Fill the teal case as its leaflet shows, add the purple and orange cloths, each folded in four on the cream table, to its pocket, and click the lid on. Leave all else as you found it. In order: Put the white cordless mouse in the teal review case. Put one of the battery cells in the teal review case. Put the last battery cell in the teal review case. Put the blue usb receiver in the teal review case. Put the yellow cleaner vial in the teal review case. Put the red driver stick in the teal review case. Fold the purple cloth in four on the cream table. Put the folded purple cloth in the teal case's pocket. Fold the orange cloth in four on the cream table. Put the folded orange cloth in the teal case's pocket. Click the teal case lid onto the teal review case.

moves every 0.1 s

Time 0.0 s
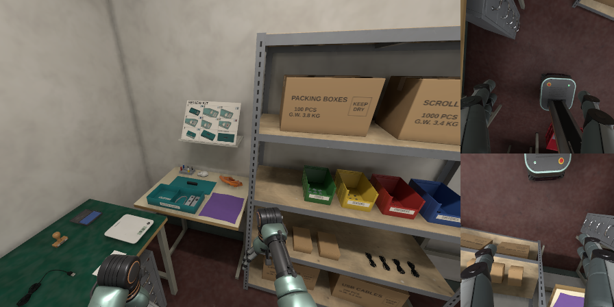C526 R529672361500600500400500502126t500425646i512574647m488574647e538619282 L430671319500600500600500498126t500575645i512426647m488426647e425640244 E501525

R501499499t500501500i500499500m500499500 L500499499t500499500i500501500m500501500
R505503495500501501500t500509500i500491500m500491500 L499500498501502500500t500491500i500509500m500509500
R512510489499501503500t500512500i500488500m500488500 L497501498502504500500t500488500i500512500m500512500
R520520480499502504500t500511500i500489500m500489500 L495502496503507499500t500489500i500511500m500511500
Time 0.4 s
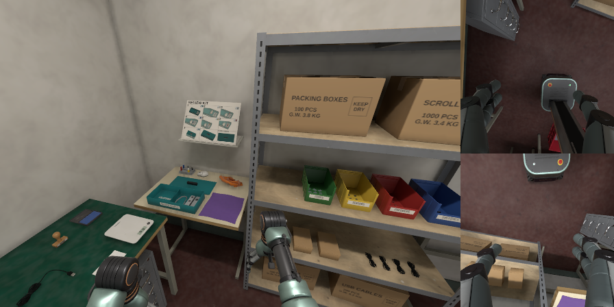C526 R531674359498600499400498503115t500433646i512565647m488565647e540621280 L429672319500600501600500496116t500567646i512434647m488434647e424640243 E501525

R525528472499504505500t500508499i500490499m500490499 L492502495505510499500t500492500i500511500m500511500
R527532465500504504500t500506500i500489500m500489500 L489504494506513499500t500493500i500511500m500511500
R524531462501504502500t500506500i500489500m500489500 L487505493506516499500t500494500i500511500m500511500
R520528459503504500500t500506500i500488500m500488500 L487505493504517499500t500494500i500511500m500511500
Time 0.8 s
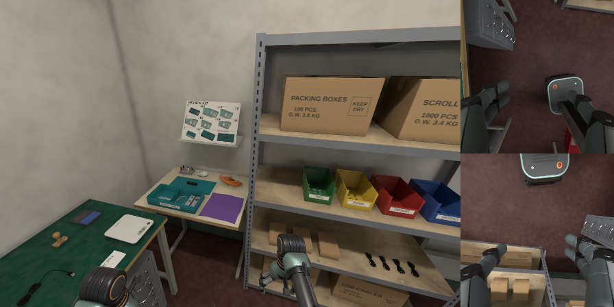C526 R542688345493600500401493509090t500443646i512551647m488551647e546632267 L424674317503600509597499475090t500556646i512449647m488449647e414638237 E501525

R518527456504504498500t500507500i500489500m500489500 L486506493503517499500t500494500i500511500m500511500
R517524454504503497500t500508500i500489500m500489500 L487505494502517500500t500493500i500504500m500504500
R518520453503502496500t500508500i500488500m500488500 L488504494501517501500t500492500i500504500m500504500
R519517451503502496500t500509500i500488500m500488500 L489504493500518501500t500491500i500503500m500503500
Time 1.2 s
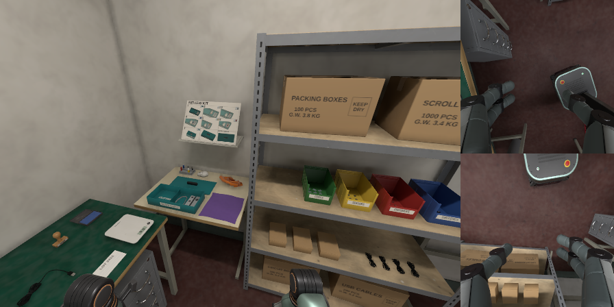C526 R548696328497600505401496512071t500451646i512539647m488539647e549640246 L419676316505599510589500454076t500549646i512456647m488456647e404635233 E501525

R520513451503502496500t500509500i500489500m500489500 L490504493499518500500t500499500i500504500m500504500
R518510448503501496500t500509500i500495500m500495500 L490503493498518500500t500487499i500514499m500514499
R516505447503500497500t500511500i500496500m500496500 L490501492498517500500t500498500i500501500m500501500
R515501446503499497500t500512500 L490501492499517500500t500498500
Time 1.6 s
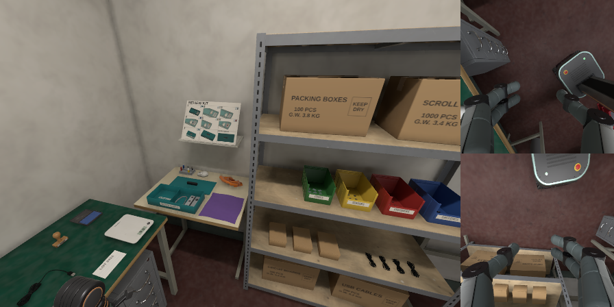C525 R556701305503599510401501514048t500464646i512529647m488529647e552641222 L414678313507600506572499431060t500541646i512463647m488463647e397631232 E501525

R514496448503499497500t500504499i500494499m500494499 L491501492500517499500t500502500
R512491447502498498500t500515496i500487497m500487497 L492500492501518498500
R511486447502498499500t500503500i500501500m500501500 L492499491501518498500
R509482449503497499500i500504501m500504501 L493499492502516498500
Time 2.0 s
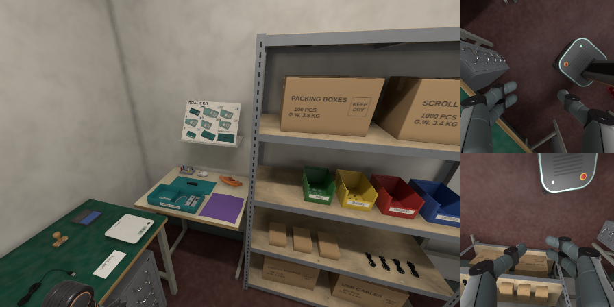C525 R560697286505599514401503511029t500475644i512521645m488521645e557636199 L411678310511599505555498417065t500542646i512460647m488460647e390627230 E501525

R506479451503496499500 L494499493503513498500
R504480458502497499500 L496498494503510498500
R502484470501498500500t500499500 L498498496502507499500
R501490482501498500500 L499499498501505499500
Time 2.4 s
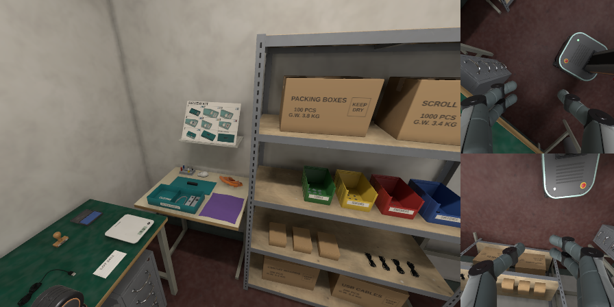C525 R562689269505598518400504507039t500471646i512527647m488527647e562625181 L409678308514599507541500409065t500542646i512460647m488460647e384621228 E501525

R501496493
hold
hold
hold
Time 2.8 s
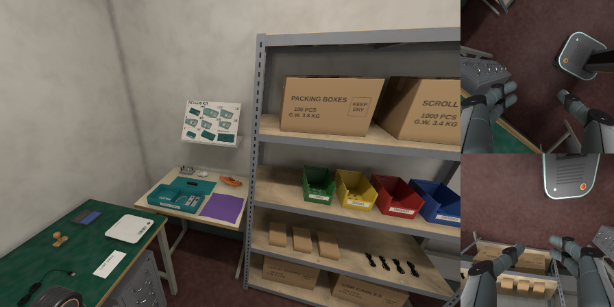C525 R562689268505598518400504506039t500471646i512527647m488527647e562623178 L409678308515599506540500408065t500542646i512460647m488460647e383621227 E501525

hold
hold
R501500498 L501498499
hold
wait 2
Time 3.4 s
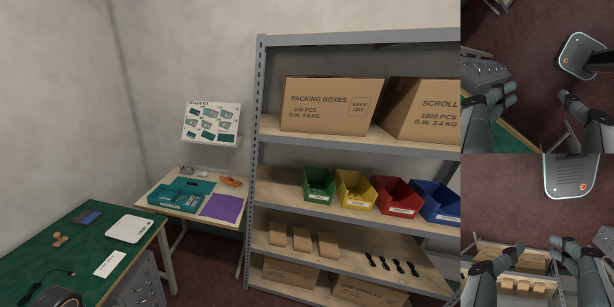C525 R562689267505598518400504506039t500471646i512527647m488527647e562623178 L409678308515599506540500408065t500542646i512460647m488460647e382620227 E501525

B501501500
B505502498
B510505496
B516508494
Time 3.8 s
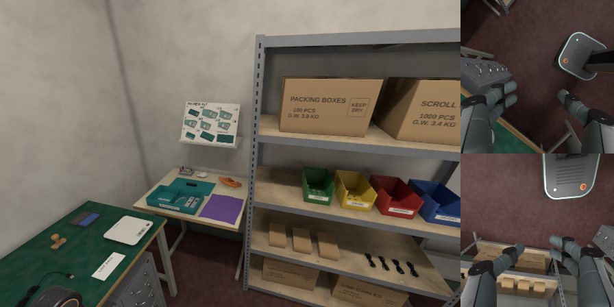C525 R562689268505598518400504506039t500471646i512527647m488527647e562623179 L409678308515599507540500408065t500542646i512460647m488460647e382620227 E501525

B520510493
L499501502 B526512491
B530514490
B535517488
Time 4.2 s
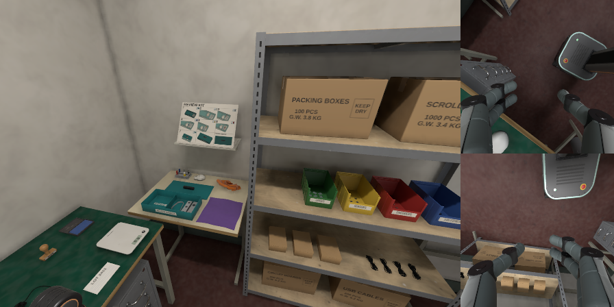C525 R562689268505598518400504506039t500471646i512527647m488527647e563623177 L409678308515599506540500408065t500542646i512460647m488460647e383620225 E501525

B539519486
B544521485
B547523484
B552525482
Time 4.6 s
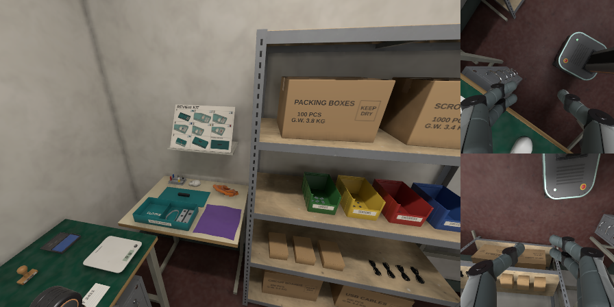C525 R562689268505598518400504506039t500471646i512527647m488527647e564623177 L409678308515599506540500408065t500542646i512460647m488460647e383620224 E501525

B554526481
B558527480
B562529478
B563529477
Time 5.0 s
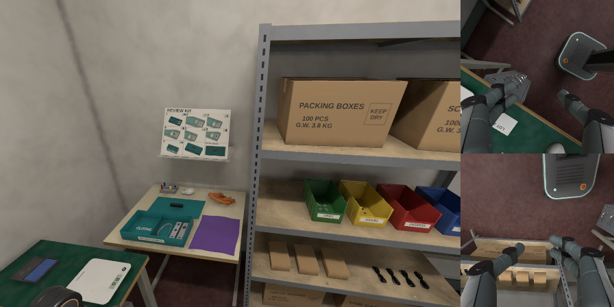C525 R562689268505598518400504506039t500471646i512527647m488527647e564623176 L409678308515599506540500408065t500542646i512460647m488460647e384620223 E501525

B566530477
B567531477
B568532476
B569533476
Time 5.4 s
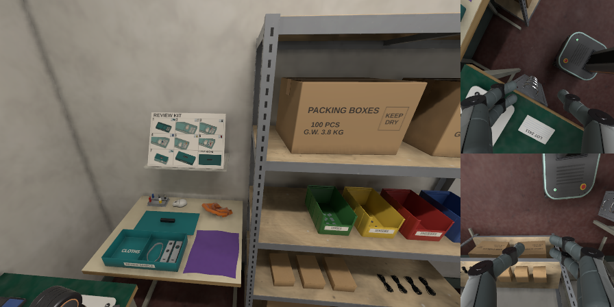C525 R562689267505598518400504506039t500471646i512527647m488527647e565623175 L409678308515599506540500408065t500542646i512460647m488460647e384620222 E501525

B570533475
B570533476
B570533475
B571533475
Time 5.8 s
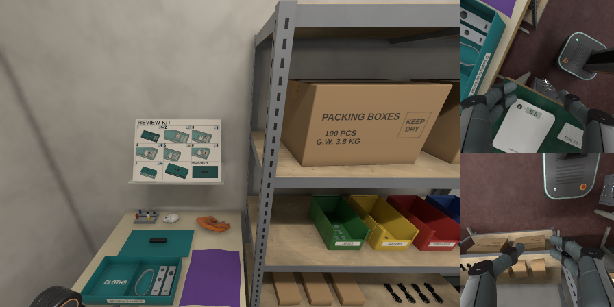C525 R562689267505598518400504506039t500471646i512527647m488527647e565623175 L409678308515599506540500408065t500542646i512460647m488460647e384620222 E501525

B569532476
B569532476
B567531477
B565530477
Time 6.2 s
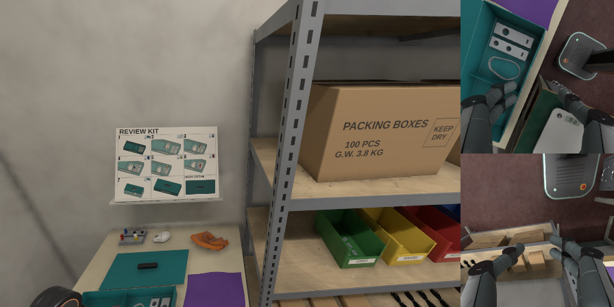C525 R562689267505598518400504506039t500471646i512527647m488527647e563623178 L409678308515599506540500408065t500542646i512460647m488460647e383620227 E501525

B562529478
B558528479
B556526481
B553525482
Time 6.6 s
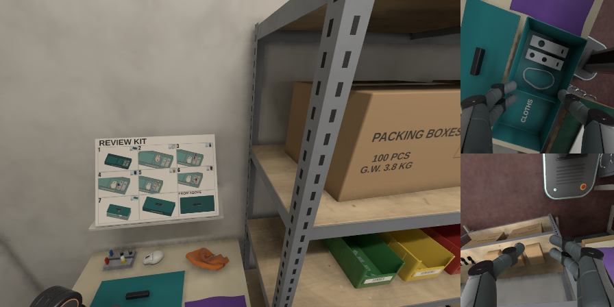C525 R562689267505598518400504506039t500471646i512527647m488527647e564623175 L409678308515599506540500408065t500542646i512460647m488460647e384620223 E501525

B549523483
B544521484
B540519485
B536518487
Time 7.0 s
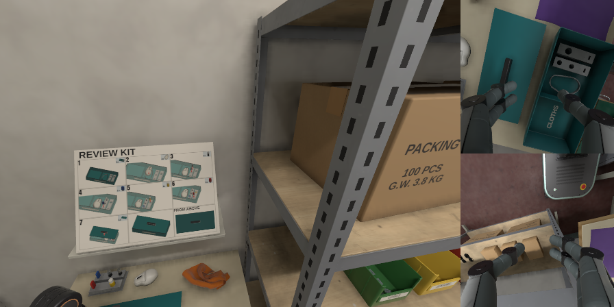C526 R562689267505598518400504506039t500471646i512527647m488527647e564623176 L409678307515599506540500408065t500542646i512460647m488460647e384620224 E501525

B532516489
B527513491
B522510492
B517508494
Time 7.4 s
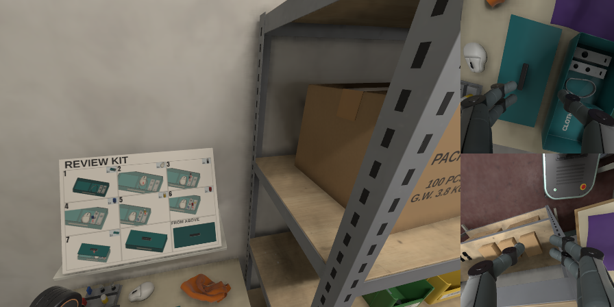C526 R562689267505598518400504506039t500471646i512527647m488527647e563623177 L409678307515599506540500408065t500542646i512460647m488460647e383620226 E501525

B511506496
B506503498
hold
hold
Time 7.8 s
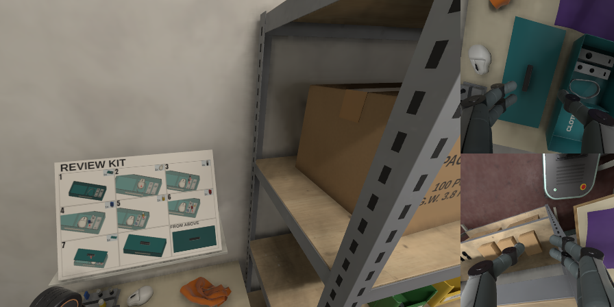C525 R562689267505598518400504506039t500471646i512527647m488527647e563622178 L409678308515599506540500408065t500542646i512460647m488460647e382620227 E501525

hold
hold
hold
L500500500
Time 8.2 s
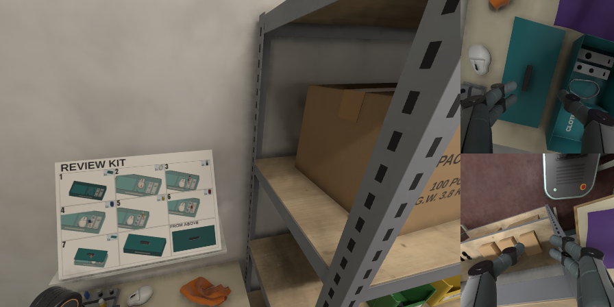C525 R562689267505598518400504506039t500471646i512527647m488527647e562623178 L409678308515599506540500408065t500542646i512460647m488460647e382620227 E501525

R500504500e500505500 L500504500e500505500
R501512499e500513500 L501512499e500513500
R501520499e500520500 L501519499e500520500
R501522499e500522500 L501521499e500522500
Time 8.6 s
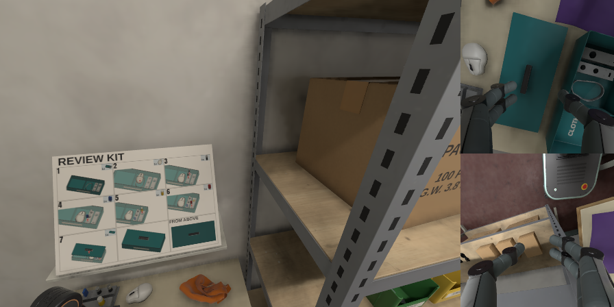C525 R562689267505598518400504506039t500471646i512527647m488527647e562622178 L409678308515599506540500408065t500542646i512460647m488460647e383620227 E501525

R500520500e500521500 L500519500e499520500
R500513500e500515500 L500513500e499515500
hold
R501500499
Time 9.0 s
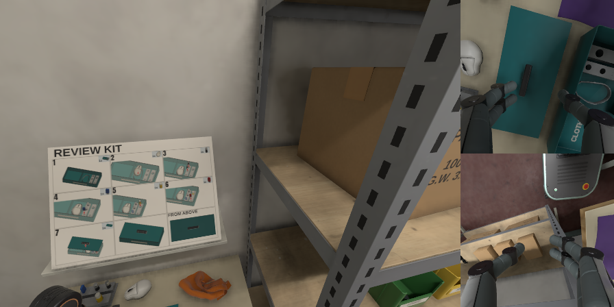C525 R562688267505598518400504506039t500471646i512527647m488527647e562623178 L409678308515599506540500408065t500542646i512460647m488460647e382620227 E501525

L501499499
hold
hold
E506507
E525529
